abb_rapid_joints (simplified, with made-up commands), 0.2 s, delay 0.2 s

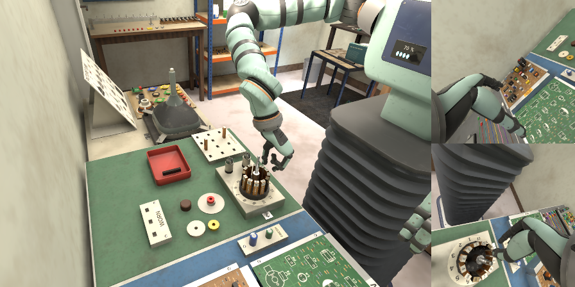R joints 73 45 -85 104 114 -69 -32, 374 -79 141, 12 -23 -97, -47 84 -26, 7, tips 12 25 105, 13 53 106, 5 37 62. L joints 54 83 -44 139 88 -95 100, 397 244 316, 0 0 -100, -100 0 0, 81, tips 13 10 103, 18 -89 104, 3 -90 105. Torso joints 329. Base. Camera 715 301 562, -36 -72 -59, -90 43 2
T_ROB_R: MoveAbsJ [73.2,45.2,-85.0,103.7,113.6,-69.0,-32.5], v10, fine, tool0;
T_ROB_R: g_MoveTo 7.3;
T_ROB_R: Set_thumb [12.4,25.2,104.8];
T_ROB_R: Set_index [12.9,53.1,105.7];
T_ROB_R: Set_middle [4.8,37.1,62.3];
T_ROB_L: MoveAbsJ [53.9,83.0,-43.6,139.4,87.8,-94.7,100.3], v10, fine, tool0;
T_ROB_L: g_MoveTo 80.6;
T_ROB_L: Set_thumb [12.8,10.3,103.3];
T_ROB_L: Set_index [17.8,-89.1,104.3];
T_ROB_L: Set_middle [3.4,-89.6,105.2];
Set_torso [329.2];
Set_base [0.0,0.0,0.0];

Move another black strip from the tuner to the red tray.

T_ROB_R: MoveAbsJ [70.2,43.6,-85.6,101.3,110.7,-67.3,-34.5], v60, fine, tool0;
T_ROB_R: g_MoveTo 7.5;
T_ROB_R: Set_thumb [12.5,25.1,104.8];
T_ROB_R: Set_index [12.8,53.3,105.7];
T_ROB_R: Set_middle [4.7,37.1,62.4];
